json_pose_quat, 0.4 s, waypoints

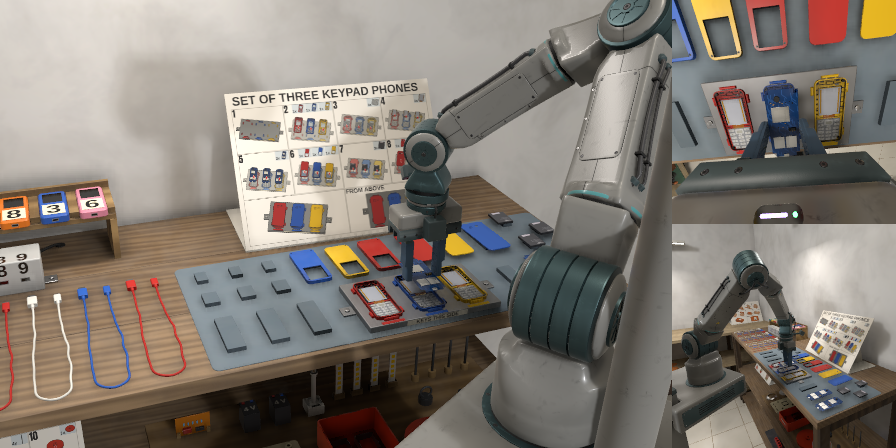R 396 -204 56, 0 -1 -100, -49 -87 1, 43. Base. Camera -242 778 716, 58 -68 -44, -76 -65 2
{"arm": {"position": [0.396, -0.204, 0.056], "rotation": [0.006, 0.967, -0.255, -0.001], "gripper": 0.043}, "base": [0.000, 0.000, 0.000]}

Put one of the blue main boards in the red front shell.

{"arm": {"position": [0.430, -0.138, 0.045], "rotation": [0.003, 0.969, -0.247, 0.001], "gripper": 0.041}}
